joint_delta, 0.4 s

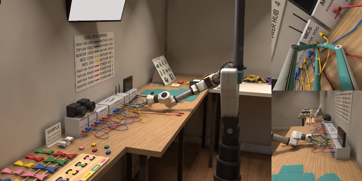R joints 52 61 -79 79 -49 -23 -50, 792 -405 41, 97 1 -24, -24 -1 -97, 0, tips 0 -6 199, 4 4 195, -4 5 192. Torso joints 343. Base. Camera -152 1937 717, 35 -91 -22, -93 -36 0

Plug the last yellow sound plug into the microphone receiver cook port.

R511475503463501517499523t500521493i478486488m519486491 B500500500
